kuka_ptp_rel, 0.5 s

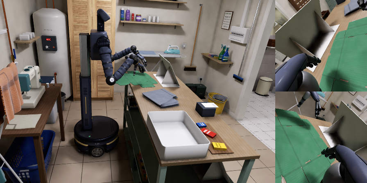R joints 8 24 -12 132 40 -89 -5, 424 -139 125, 3 7 -100, 76 64 7, 96, tips 15 -12 123, 21 106 124, 4 106 125, -13 107 122, -28 104 102. L joints 18 27 -10 111 47 -81 -15, 526 192 114, 7 -8 -99, -78 62 -11, 96, tips 15 12 123, 21 -106 124, 4 -106 125, -13 -107 122, -28 -104 102. Torso joints 782. Base. Camera 2 -2078 769, 20 90 -40, 98 -19 7

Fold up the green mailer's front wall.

R: PTP_REL {A1 8.79, A2 3.94, A3 -2.00, A4 -14.87, A5 29.22, A6 -1.55, A7 -34.03}
L: PTP_REL {A1 7.43, A2 -0.68, A3 -1.24, A4 -22.78, A5 14.97, A6 3.78, A7 -29.94}
